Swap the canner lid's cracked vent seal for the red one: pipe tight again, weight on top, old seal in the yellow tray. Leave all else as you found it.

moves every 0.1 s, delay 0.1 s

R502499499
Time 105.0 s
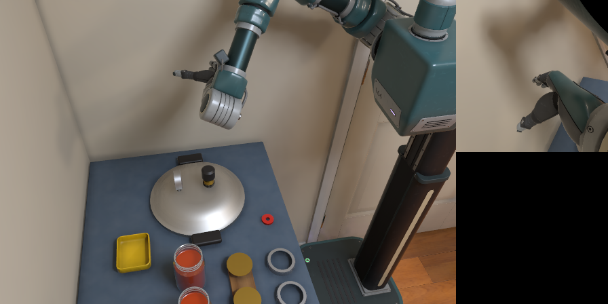C545 R478648468428514568569525568096t515488623i521606624m504606625r487607622l472604602e526587472

B500502500
B501509500
R501500499 B502519500
B503529500
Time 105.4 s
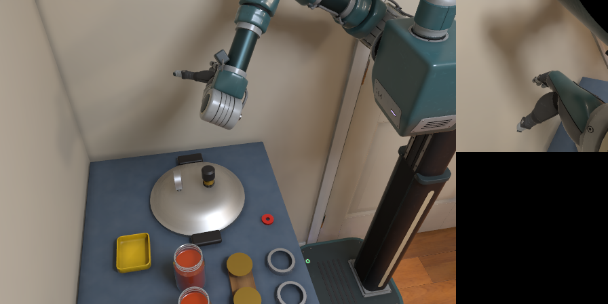C545 R478648467428514568569525568096t515488623i521606624m504606625r487607622l472604602e526587471

B504538500
B504545500
B505552500
B505557501
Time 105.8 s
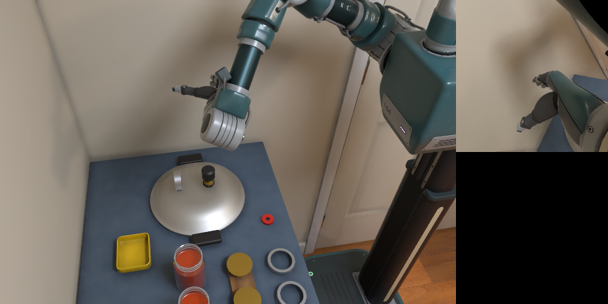C545 R480648450428514568569524568096t515488623i521606624m504606625r487607622l472604602e527588456

B506561500
B506564500
B506566500
B506566501
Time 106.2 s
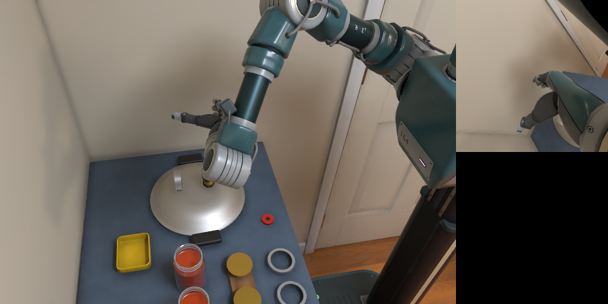C545 R482648424428514568569524568096t515488623i521606624m504606625r487607622l472604602e529587431

B506564500
B506560500
B506556500
B505551500
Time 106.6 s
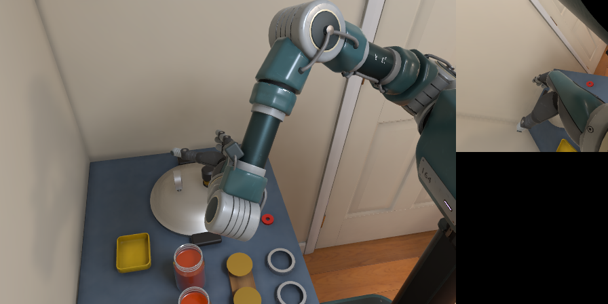C545 R484648397428514568569524568096t515488623i521606624m504606625r487607622l472604602e531587405

B504545500
B503537500
B503528500
B502518500
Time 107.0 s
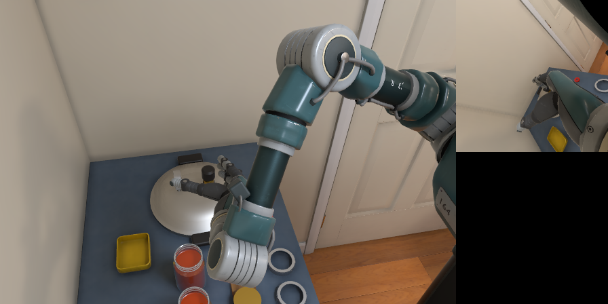C545 R486648379428514568569524568096t515488623i521606624m504606625r487607622l472604602e533587385

B501509500
hold
hold
hold
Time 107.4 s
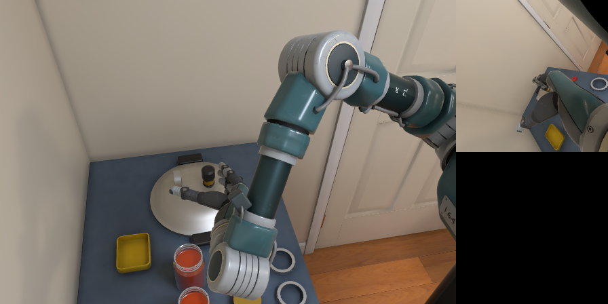C545 R486648376428514568569524568096t515488623i521606624m504606625r487607622l472604602e534587380

hold
hold
hold
hold
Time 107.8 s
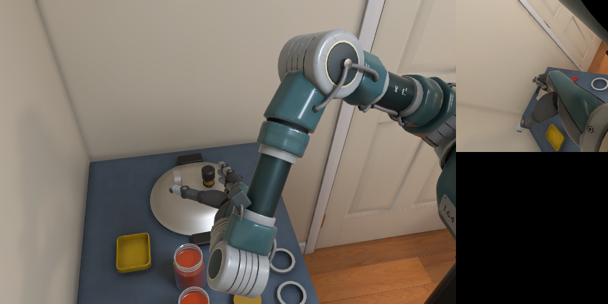C545 R486648377428514568569524568096t515488623i521606624m504606625r487607622l472604602e534587380

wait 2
Rr500497501
Ri501500500m501500500r500476499l501488505
Ri502500500m502500500r501442481l504457504
Ri502500500r502440455l507438480
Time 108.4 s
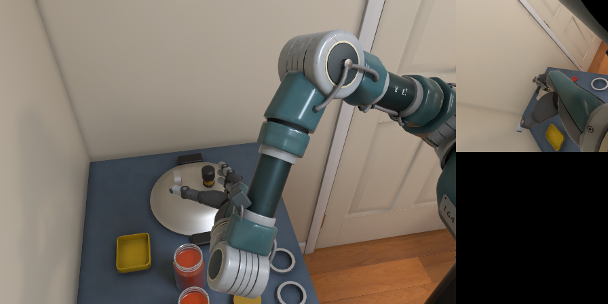C545 R486648377428514568569524568096t515488623i521606624m504606625r487599623l472602604e534587380

Rr503463450l506451456
Rr502490468l503479457
Rl500498479
Rl501500495
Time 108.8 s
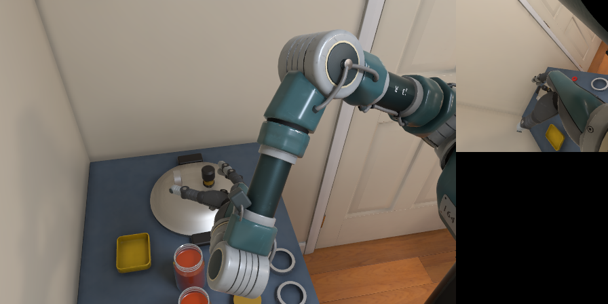C545 R486648377428514568569524568096t515488623i523606624m506606625r490540572l479538568e534587380

Rr500500496l500501496
R501501501499501500500
R501505505496502499500
R501511510492504498500
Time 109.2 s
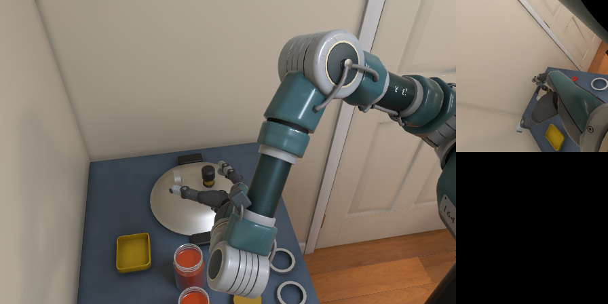C545 R486648377428514568569525568096t515488623i523606624m506606625r490540567l479539560e533587381

R501516515488506498500
R501521519484509498500e494502524
R502525521480511497500e495502529
R504529521477513497500e495504536
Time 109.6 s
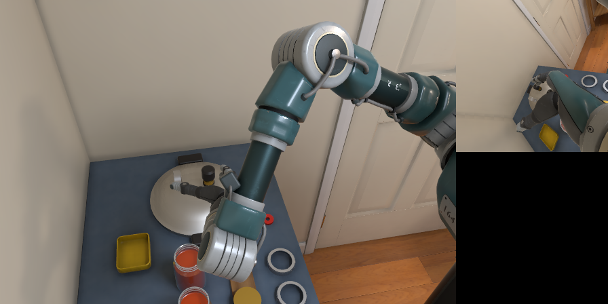C545 R486655383435528571576533557096t515488623i523606624m506606625r490540567l478540559e531588388

R507532521474516498500e495507543
R508533519471519499500e496509548
R509534516469522499500e499511551
R509533512467525500500e502513554
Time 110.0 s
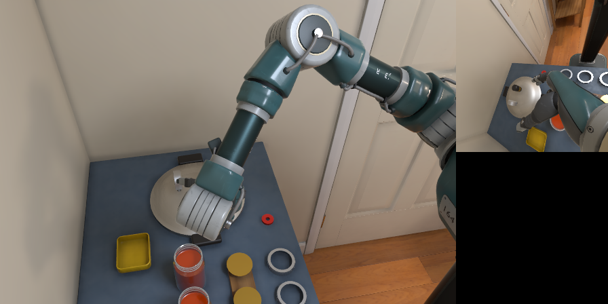C545 R488669392452555568586545524096t515488623i523606624m506606625r490540567l478540559e529590405

R508530508467528501500e506516556
R505525504466530503500e510518558
R502520502466533503500e514521558
R498513502467535503500e518522556
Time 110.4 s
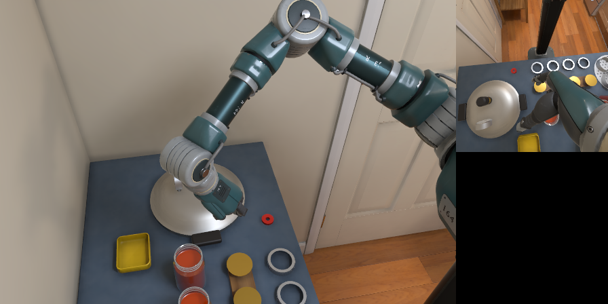C545 R492684395475583549584544468096t515488623i523606624m506606625r490540567l478540559e532596428

R493508503469536503500e523523554
R489503506470537504500e526524551
R486499510472537504500
R483495515474536503500
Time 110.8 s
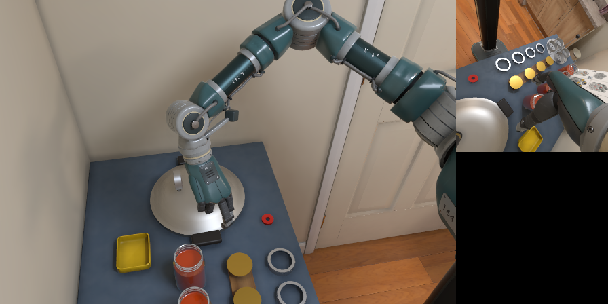C545 R489688396489598517551520416096t515488623i523606624m506606625r490540567l478540559e540604450

R482493520476535502500
R482492524479533502500
R484492526481530502500
R486492527484527501500e526517521
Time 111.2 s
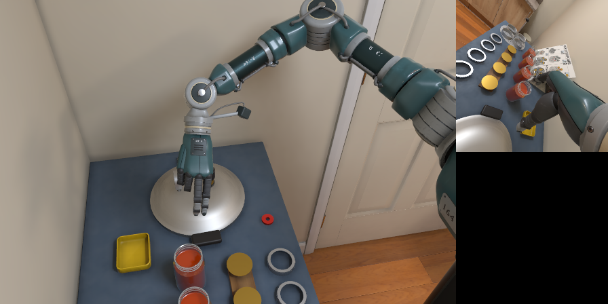C545 R482686403487598488502488401096t515488623i523606624m506606625r490540567l478540559e553614467

R489494527486524501500e524513517
R491494523489520501500
R494496519491515500500
R497497514494510500500
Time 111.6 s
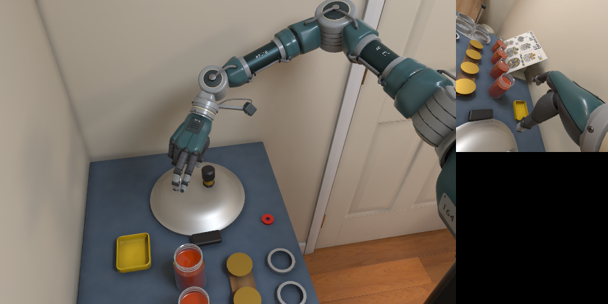C545 R476684414479594474469468410096t515488623i523606624m506606625r490540567l478540559e564620475

R499499508497506500500
hold
hold
hold
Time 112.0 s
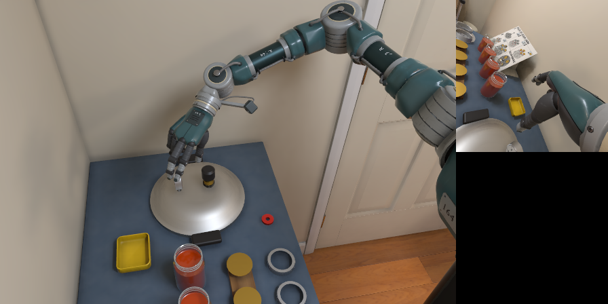C545 R474683418477593471460463416096t515488623i523606624m506606625r490540567l478540559e567622476

hold
R502498499
R503498499
R503498498
hold
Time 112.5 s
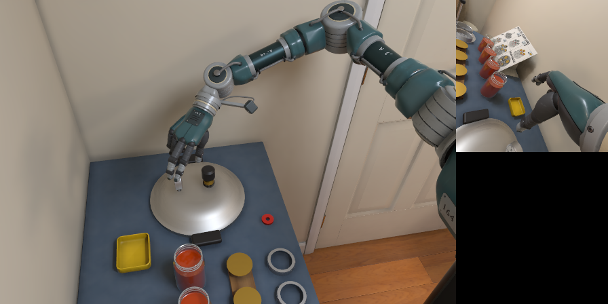C545 R474683418477593471460463416096t515488623i523606624m506606625r490540567l478540559e567622477

hold
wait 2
R500499498499502501500
R498498495497505501500
R495496493495507500500
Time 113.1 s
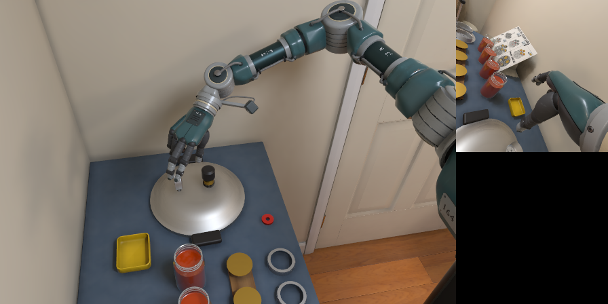C545 R474682417476593471459463417096t515488623i523606624m506606625r490540567l478540559e567622477

R492495491493510500500
R489495490491513500500
R488494491490516500500
R487493492488519500500e504510503
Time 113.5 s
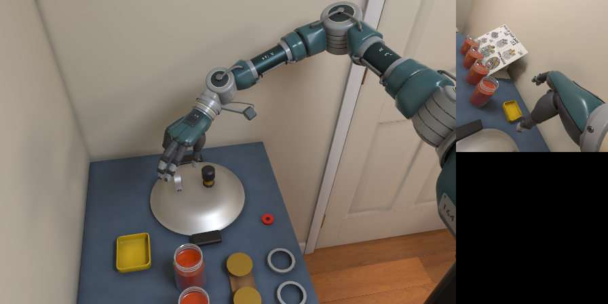C545 R470681414472589465448455427096t515488623i523606624m506606625r490540567l478540559e567623477

R487493494487522499500e504512503
R488495498486524497500e503510502
R488495502485526496500
R491498507485528495500
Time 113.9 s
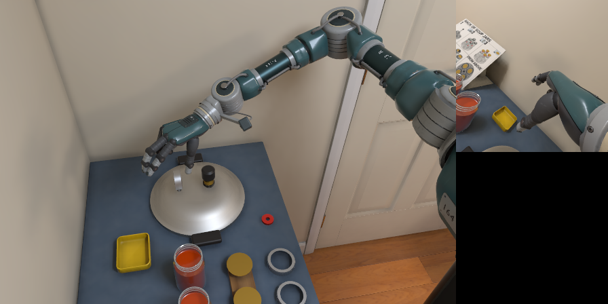C545 R464679411462583460429446455096t515488623i523606624m506606625r490540567l478540559e568626477

R495502512485530493500
R499505517485531492500
R503508520486531491500
R509512523488531490500
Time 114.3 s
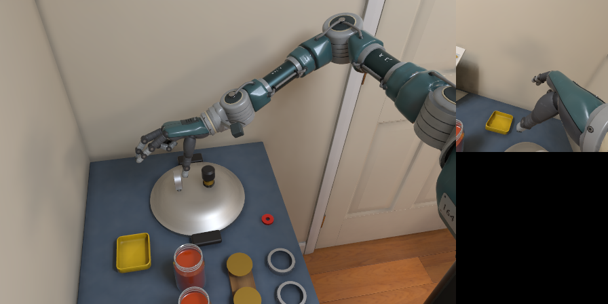C545 R460680416453579460414449501096t515488623i523606624m506606625r490540567l478540559e571631479

R515515524490531489500
R521518524491530488500
R525518524493529487500
R530518523495528487500
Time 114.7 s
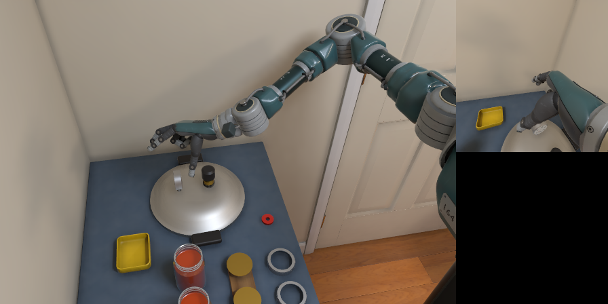C545 R465686427449580469418466546096t515488623i523606624m506606625r490540567l478540559e573632480

R533517521497526488500
R534516519498523488500
R534513517499520489500
R532510515500518490500
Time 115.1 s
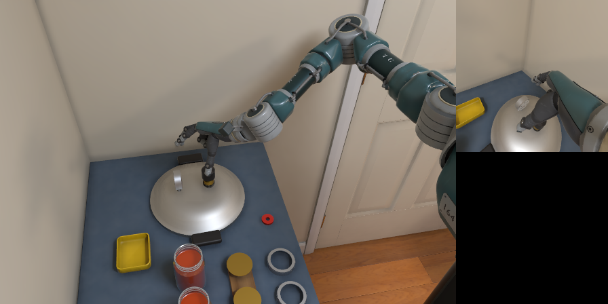C545 R478693437455587482437483575096t515488623i523606624m506606625r490540567l478540559e575632480

R529508512501515491500
R525505509502512492500
R520503506502509494500
R514502504501506496500
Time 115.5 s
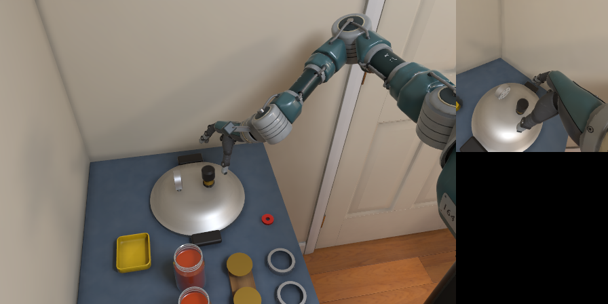C545 R490697443463593492454489588096t515488623i523606624m506606625r490540567l478540559e577632481

R508501502
R504500500500501499500
Re501506500
hold
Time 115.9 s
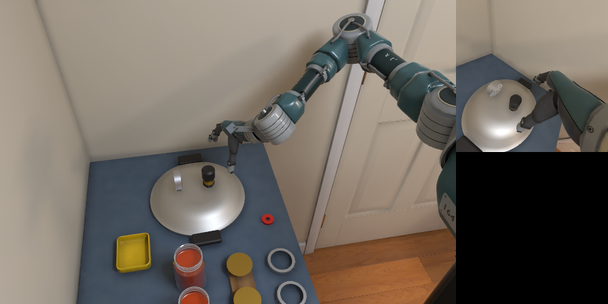C545 R494698445466594495458490590096t515488623i523606624m506606625r490540567l478540559e578632481

hold
R492503500501502500500t500503501i500494501m500497500
R483509500501504500500t500509501i500488501m500491500
R479519499500505500500t500512501i501486501m500488500
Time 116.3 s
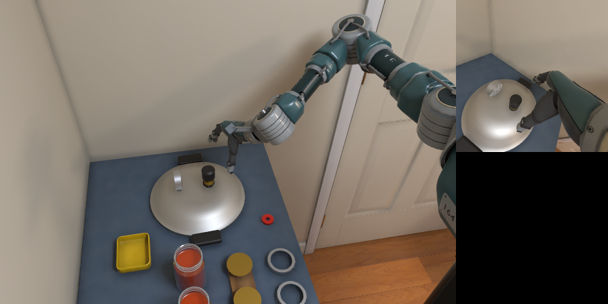C545 R493698445466594495459490591096t515488623i523604625m506606625r490540567l478540559e576633481

R483526499500505500500t500511500i501488500m500488500
R490529499500505500500t500511500i500490500m500488500
R495526499500505500500t500506500i500496500m500489500
R499521499501504500500t500507500i500496500m500495500
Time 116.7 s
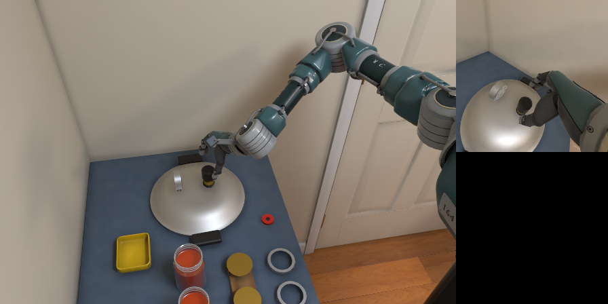C545 R486708445466594498466490593071t515503624i524587626m506591625r490540567l478540559e567636476

R501516499t500506500r500500499
R501509499t501523498i499489499m500492498r500500498l501500498
Rt500501500i500499500m500499500r500501500l500499500
Rt500496500i500502500
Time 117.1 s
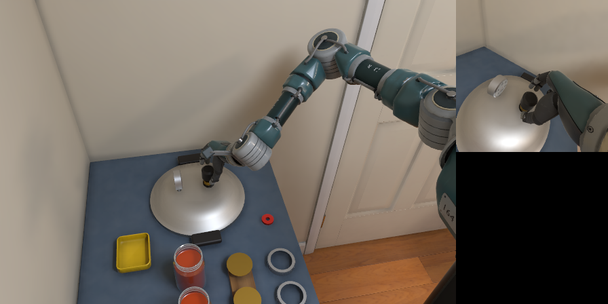C545 R485716445467594500469489594053t515514624i524581625m506583625r490540566l479540559e563639474

Rt499490500r500500501l500500501
hold
Rt500499500
hold
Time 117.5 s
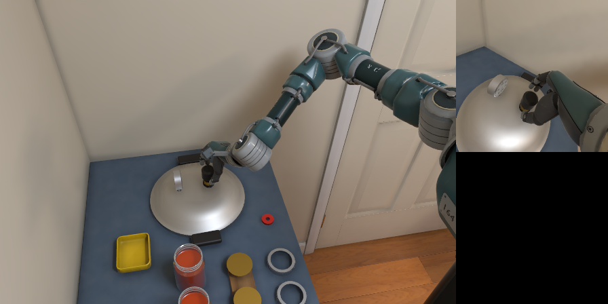C545 R485716445467594500469489594058t515510624i524583625m506584625r490540566l479539559e563639474

R500498500
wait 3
Rt500506500i500494500m500494500
Rt500512500i500489500m500489500
Rt500512500i500488500m500488500
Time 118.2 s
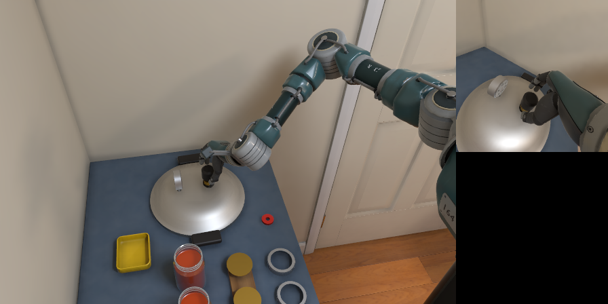C545 R485715445466594500469489594056t515511624i524582625m506583625r490540566l479539559e563639474

Rt500511500i500490500m500489500
Rt500497500i500495500m500495500
Rt500500499i500499500m501500500
Rt501508498i499497499m500498499r500500498l500500499
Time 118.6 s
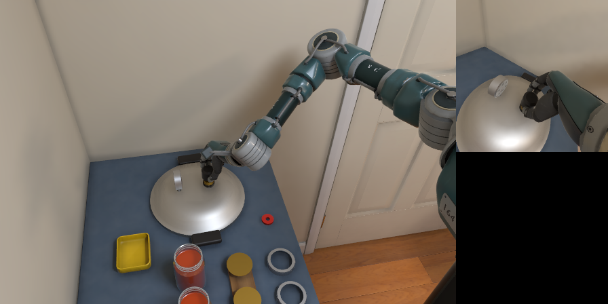C545 R485715445466594500469489594034t515520625i524569626m506569626r490540566l479539559e563639474

Rt501518497i499492498m500493498r500500497l500500497
Rt502521496i499490498m500491497l501500497
Rm500492497r500500497
R501496500t501520495i499489497m500491497r500500497l501501498
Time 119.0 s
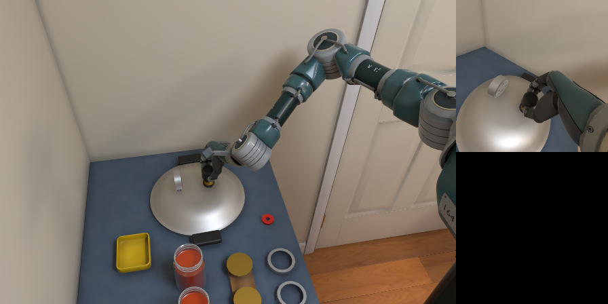C545 R485715445467594500469489594031t515522624i524568625m506568625r491540564l479539557e563639474

R501490500l500500498
R501483499r500500497l500500498
R502477499i498491498l500500498
R506480492t502521495r500500497l500501498
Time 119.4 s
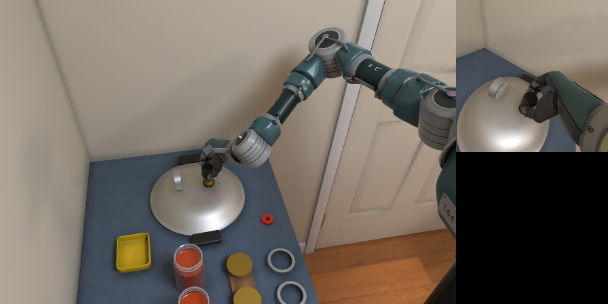C545 R485712445467594500469489594030t515522624i524567625m506567625r491540561l479540555e564638475

R515489480500498500500
R522500467500496500500e495499498
R527509461500495500500i499489497r499501499l500501498
R528516459500495500500
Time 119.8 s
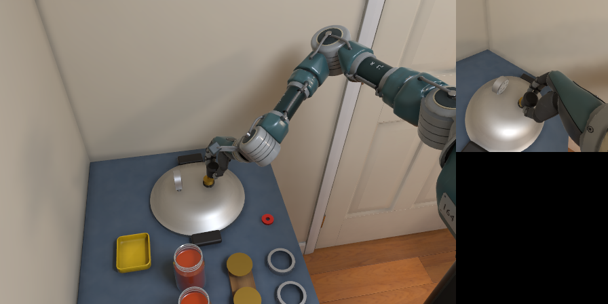C545 R490707438466594499467489594030t515522624i523568625m506568625r491540558l479541553e564637475

R528522460500495500500
R527526462500495500500i498490497r500501499
R526528464500495500500
R523531468500495500500e483520483
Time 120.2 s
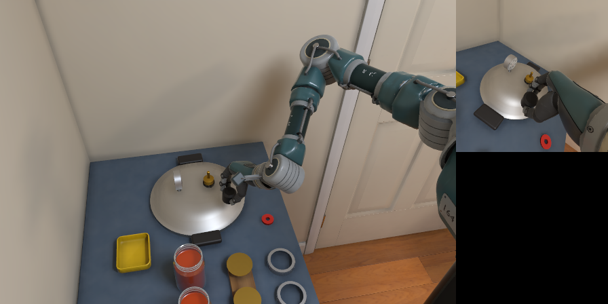C545 R501716422466594496460489591030t515522624i524567625m506568625r490541557l478541551e557642470

R520533472500495500500r500502499e484519483
R515532479500495500500e489518486
R511529486500494499500e495515491
R507524492e497511493
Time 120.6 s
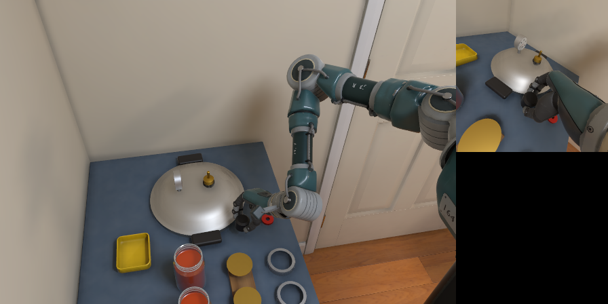C545 R509729410466594494453489588030t515522624i524568625m506568625r490543556l478541551e551651463

R504518496500498500500
R502511497
R501504499500499500500
hold
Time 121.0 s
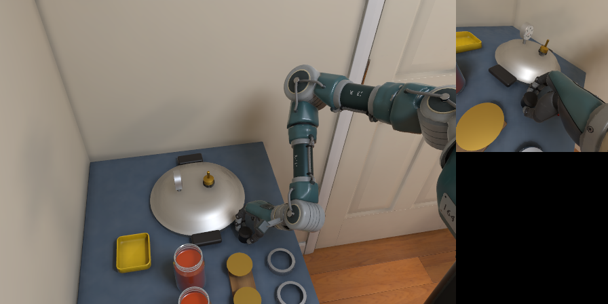C545 R511738408467594492450489586030t515522624i524568625m506568625r490543556l478541551e549655460

hold
hold
Rt500510498i499495499m500496499
R501500499t499500500i500499500m500499500
Rt500499500i500501500m500501500
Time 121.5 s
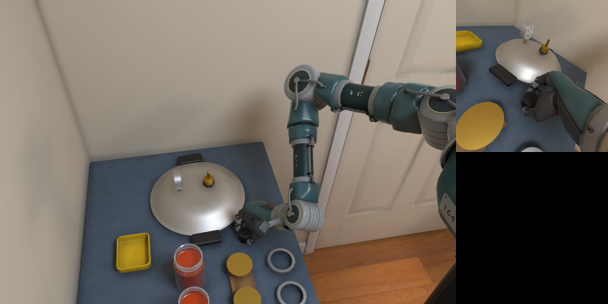C545 R511738408467594492449490586031t516522624i524568625m506568625r490543556l478541551e550655460

Rt500499500i500502500m500502500
Rt500499500i500502500m500502500
Rt500498500i500503500m500503500
Rt500492500i500509500m500509500r500499504l500500502
Rt500494500l500499503
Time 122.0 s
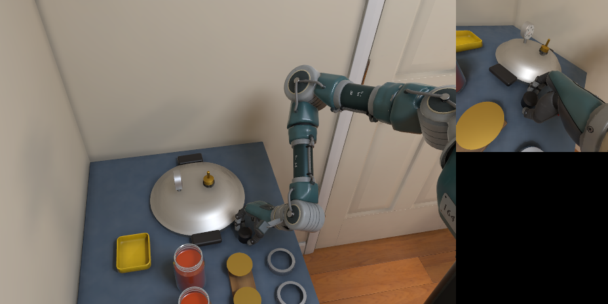C545 R511738408468594492449490586036t515519624i524571626m506571625r490543556l478541551e550655460

Rt500497500r500498507l501498506
Rm500502500l500499504
Rr499501503l500500503
Rr500500502l500500502
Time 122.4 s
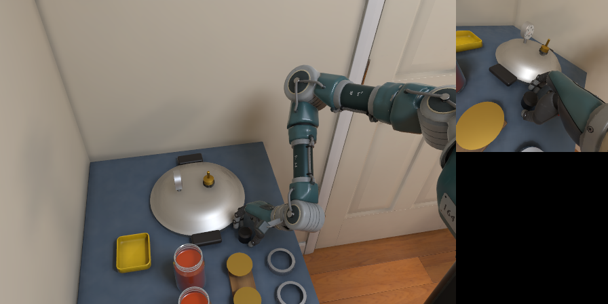C545 R511738408467594492449490586050t515514624i524579626m506579625r490541563l479540556e550655460

Rr500500502
hold
R501494499r500499501l500500501
R501487499r500499501
R501479499
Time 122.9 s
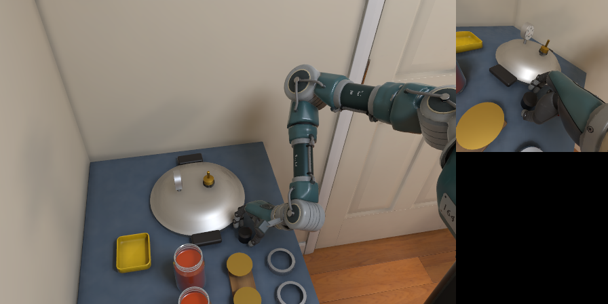C545 R511736408467594492449490586050t515514624i524579626m506579625r490540565l478540559e550655460

R501472500l501500501
R497466506501499498500e507478514
R490463516501497495500
R482465528502495492500
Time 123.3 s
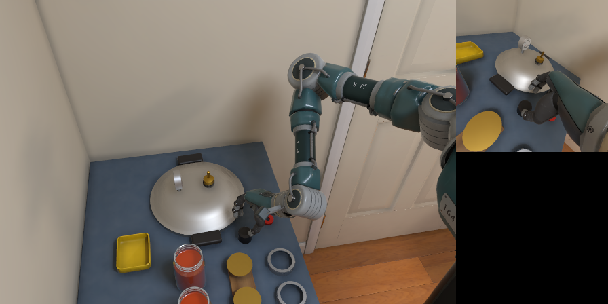C545 R510724410469595492448490585050t515514624i524579626m506579625r490540566l479540559e551649464

R477470537503493490500
R473476542503492489500
R471480544503492489500
R471482542504493489500
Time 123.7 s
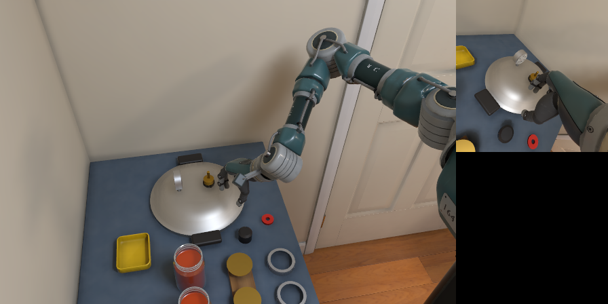C545 R500713425484599494439495579050t515514624i524579626m506579625r490540566l479540559e562638474

R474485539505493489500
R478489533504494491500
R483492527503496495500
R490494517e501495501
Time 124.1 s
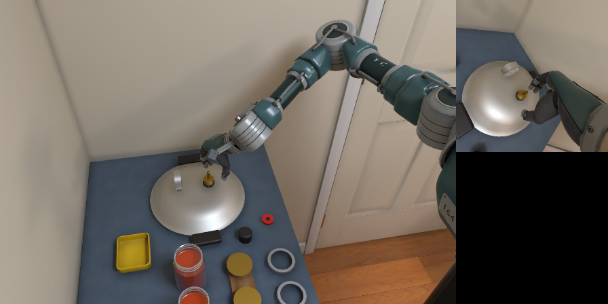C545 R489708441499600499432500573050t515514624i524579626m506579625r490540566l479540559e567634477

R497497507
hold
hold
hold
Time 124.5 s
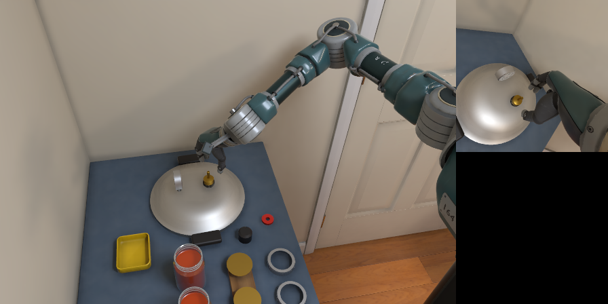C545 R487707445500600500431500573050t515514624i524579626m506579625r490540566l479540559e567633477

R501499499
R500501499t500503500i500497500m500498500
R497510499t500505500
R494521499t500502500i500498500
R494528499t500506499i500497499m500497499r500500499l500500499
R496529499t500499500i500500499m500499500r500501500l500499500
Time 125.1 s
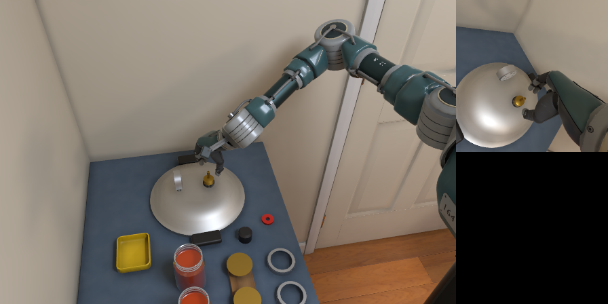C545 R486712445500600500431500573044t515518624i524577626m506577625r490540566l479540559e565634476

R499524500i500501500r500501500
R501518499500499500500m500501501r500500501
R501509499
hold
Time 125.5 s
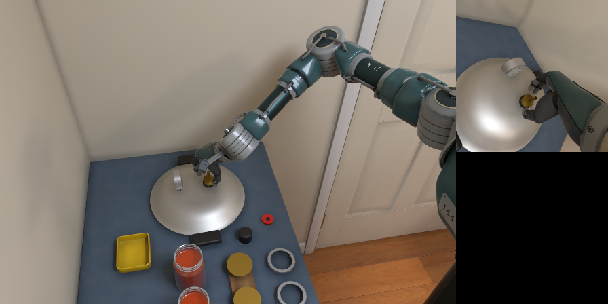C545 R485722445500600500431500572044t515517624i524577625m506576625r490541566l479539560e562637474

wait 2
Rt500506500i500495500m500494500
Rt500512500i500489500m500488500
Rt500512500i500488500m500487500
Rt500510500i500489500m500494500
